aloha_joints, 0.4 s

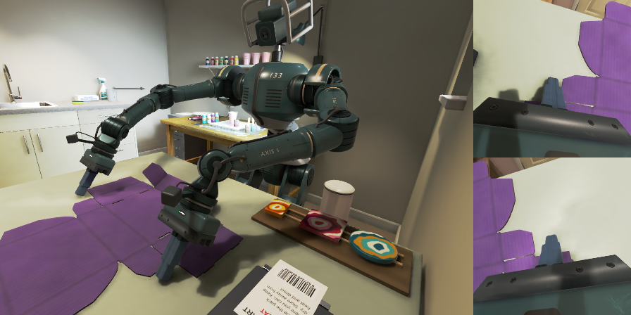R joints 80 28 -98 58 65 -46 -136, 704 -217 16, 58 1 -82, 1 -100 -1, 0. L joints 74 28 -86 59 56 -51 -138, 702 218 16, 58 0 -81, 0 -100 0, 0. Torso joints 405. Base. Camera 864 506 342, -73 -60 -32, -65 76 4
[1.289, 0.486, -1.505, 1.033, 0.984, -0.887, -2.404, 0.00, 1.389, 0.481, -1.708, 1.021, 1.127, -0.799, -2.371, 0.00, 0.405, 0.000, 0.000, 0.000]

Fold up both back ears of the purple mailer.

[1.293, 0.471, -1.507, 1.048, 0.970, -0.909, -2.375, 0.00, 1.386, 0.383, -1.694, 0.926, 1.138, -0.821, -2.380, 0.00, 0.404, 0.000, 0.000, 0.000]
